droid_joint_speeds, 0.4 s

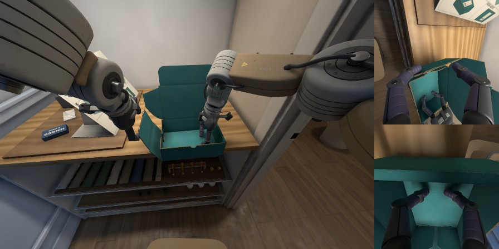R joints 115 -5 -118 57 -66 36 -30, 493 -58 19, 2 15 -99, -99 -12 -4, 30, tips 0 -24 146, 0 23 146. L joints 150 13 -114 122 -69 9 22, 431 168 154, 56 10 -82, 82 10 57, 64, tips 0 41 146, 0 -40 147. Torso joints 355. Base. Head 1 40. Camera 122 2 413, 76 1 -65, 2 -100 0

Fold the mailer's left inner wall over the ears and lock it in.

[0.00, 0.00, 0.00, 0.00, 0.00, 0.00, 0.00, 0.55, 0.000, 0.000, 0.000, 0.000, 0.000, 0.000, -0.24, -0.27, -0.06, -1.12, -0.02, 0.89, -0.59, 0.50, 0.000, 0.000, 0.000, 0.000, 0.000, 0.000, 0.000, 0.000, 0.000, 0.000, 0.00, 0.00]
